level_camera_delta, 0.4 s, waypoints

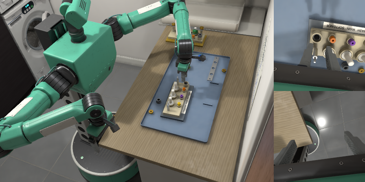R -237 915 624, 0 100 0, -50 0 -87, 110. L 139 1051 1081, -1 100 0, -38 -1 -93, 28. Base. Camera 1161, -8 72 69, 99 12 0

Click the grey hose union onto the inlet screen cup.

R500500500500500500500 L429479464500500499507 B500500500
